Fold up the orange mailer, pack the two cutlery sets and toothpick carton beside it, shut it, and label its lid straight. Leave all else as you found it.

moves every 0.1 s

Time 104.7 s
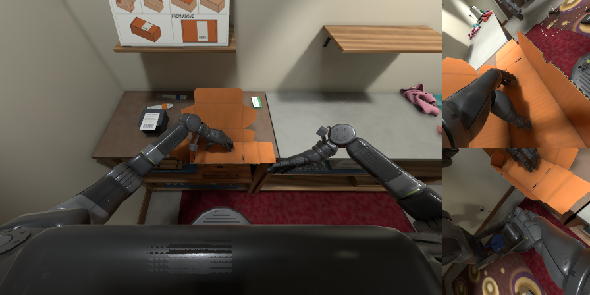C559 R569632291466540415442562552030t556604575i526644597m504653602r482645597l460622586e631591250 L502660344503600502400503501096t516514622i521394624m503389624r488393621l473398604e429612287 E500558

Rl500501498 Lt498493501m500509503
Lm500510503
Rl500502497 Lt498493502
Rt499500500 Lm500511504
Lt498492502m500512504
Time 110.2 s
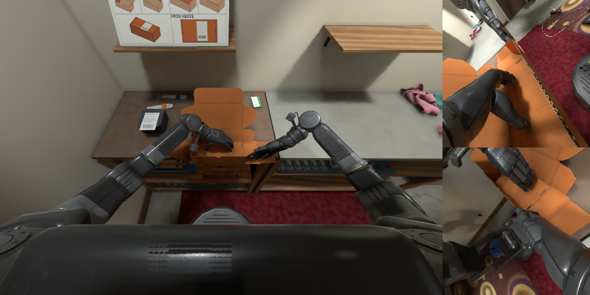C559 R553638312468540414442563551028t555604574i524641600m504653602r482645597l460622587e614603269 L503660344503600502400503500096t514514621i521394624m504393625r488393621l473397603e429612287 E500558

R481493518
R477495512i504503496 Lt499494501
R475497506
R474501499i505503497
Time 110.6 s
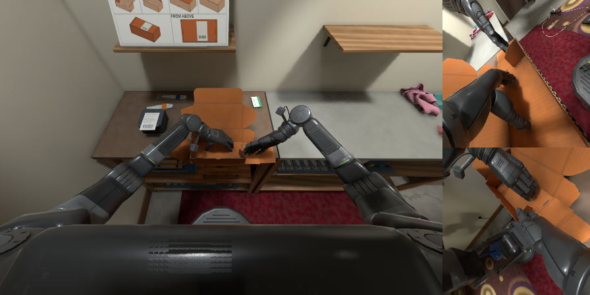C559 R544636316467540415442563552029t555604574i526643597m504653602r482645597l460622587e609605275 L503660343504600502400504500096t515514621i521394624m504394625r488393621l473397603e429612287 E500558

R477504493i504502498
R480506487i503502498
R484506485i501501498 Lt500494501
R491505490
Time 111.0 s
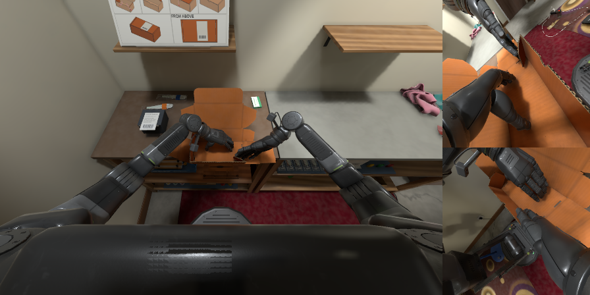C559 R537638311467541415442563552030t555604574i529645595m504654601r482645597l460622586e607607273 L503660343504600502400504500096t515514621i521394624m504393625r488393621l473397603e429612287 E500558

R496502497i498499501
Ri498499502 Lt500494502
R499501501499500500500i498499502l500501498 Lm500521503
Rm500500501l499502497 Lt500493502
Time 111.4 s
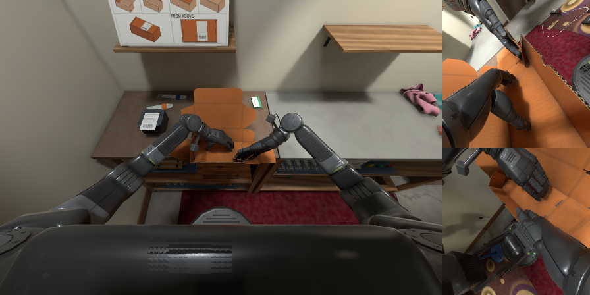C559 R537639310467540415442563552030t555604574i527644596m504654601r482645597l461622587e607608272 L503660343504600502400504500096t515515621i521394624m504395625r488393621l473397603e429612287 E500558

R499500501l499502498
hold
Lm501520502
Rl500501499 Lm501520502
hold
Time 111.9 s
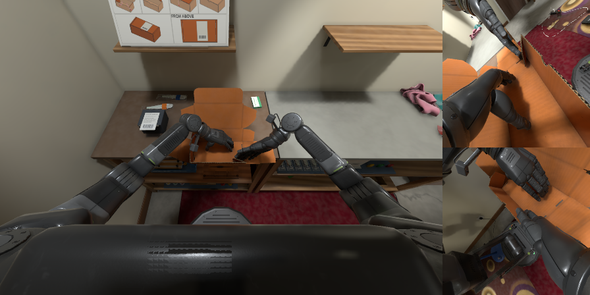C559 R537638310467540415442563552030t555604574i527644597m504654602r482645597l460624584e607608272 L503660343504600502400504501096t515514622i521394624m504394625r488393621l473397603e429612287 E500558

hold
Lm501519502
Rm501499500
R502499504
R513495514m501500499
R525491523m500501498 Lt501494501
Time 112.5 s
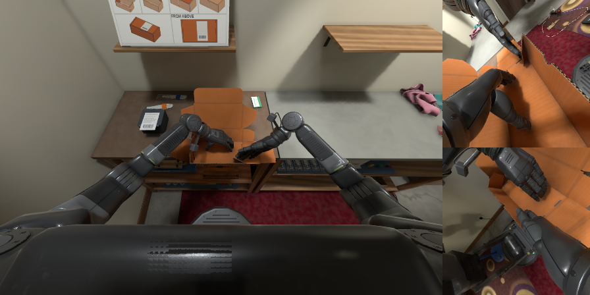C559 R539638312467540414442563552029t555604574i527644597m505651605r482645597l460624584e607607273 L503660343504600502400504500096t515514622i521394624m504394625r488393621l473397603e429612287 E500558

R534492524499502497500m500502497
R537495520499504493500m499504495
R536497521499505489500m499504495
R530499526498506488500 Lm500519503
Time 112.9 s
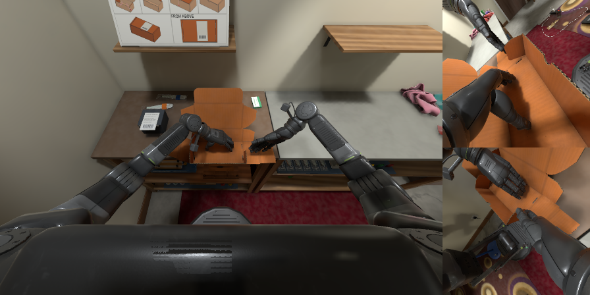C559 R554635321466542416450568554029t555604574i527644597m504652604r482645597l460624584e611601277 L503660343503600502400503501096t515514621i521394624m504394625r488393621l473397603e429612287 E500558

R518501535498507491500m500502497
R508503543499508495500m500503496
R500504550500508498500m500502497
R494504549500507499500m500503496
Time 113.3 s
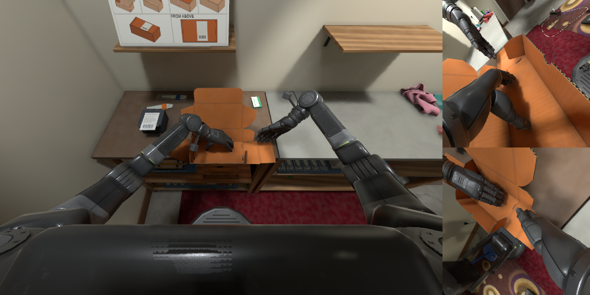C559 R559636337461543419462573557029t555604574i527644597m504652604r482645597l460624584e605597287 L503660343503600502400503501096t515514622i521394624m504393625r488393621l473397603e429612287 E500558

R487504541501506500500
R480504529501505500500
R474504514
R474503501m500501498
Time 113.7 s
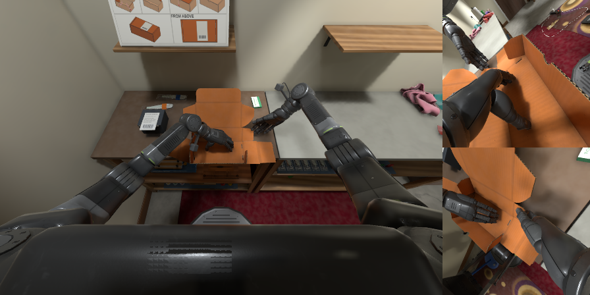C559 R553638349455543422467573560028t555604574i526642599m499652604r482645597l460624584e596594296 L503660343504600502400504501096t515514622i521394624m504394625r488393621l473397603e429612287 E500558

R481502488m504501498
R489501480i501502497m506500500
R493500484i500503497m513500500
Rm514500500
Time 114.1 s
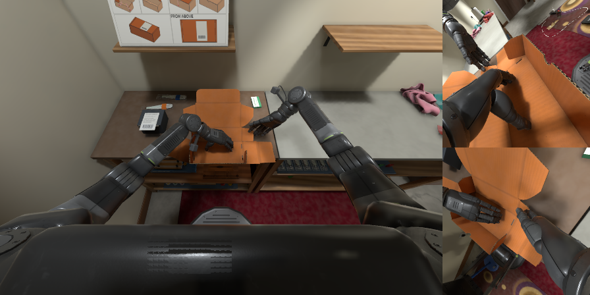C559 R549638345454546424469572562030t555604574i528643597m495654601r482645597l460624584e598598292 L503660343504600502400504501096t515514621i521394624m504394625r488393621l473397603e428612287 E500558

Ri499502498m514499500
R494502497i498500499m511497503 Lm501518503
Ri497500499m512499500 Lt500494502
Ri497502497m513496502
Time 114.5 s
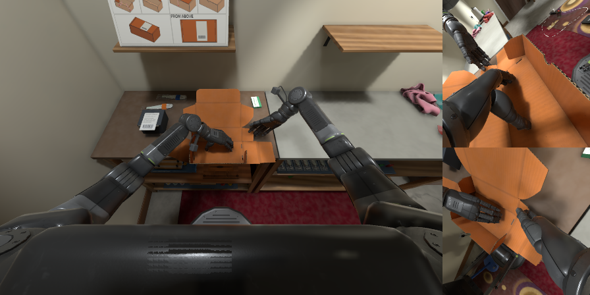C559 R549638345454546424470572562029t555604574i528642598m497654601r482645597l460624584e599598291 L503660343504600502400504501096t515514621i521394624m504394625r488393621l473397603e428612287 E500558

R493501495m514500498
R493498488i498502498m516499497
R493495481i498501499m515502495 Lm501516502
R492493478m512499500 Lt500493501
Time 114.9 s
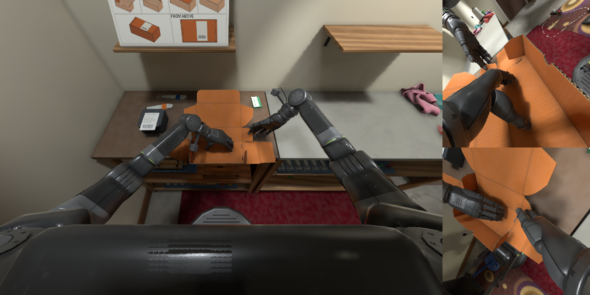C559 R548637341454545423468572561031t555604574i527644596m510655597r482645597l460624584e601600288 L503660343504600502400504500096t515514622i521394624m504395626r488393621l473397603e428612287 E500558

R490491479m508498502
R485490482m507496504 Lt500494501
R480491485i499500500m506495507
R477494491m505493510
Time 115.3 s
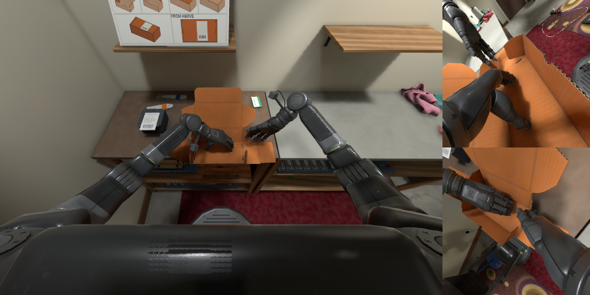C559 R543634333455545423468573561033t555604574i528643597m508660591r482645597l460624584e603602284 L503660343503600502400503500096t515514622i521394624m504394625r488393621l473397603e429612287 E500558

R475497495m505491512e493502504 Lm501517503
R474501501m506490513
R474506507i495504496m508489514 Lm501516503
R478509514i494504496m509492510
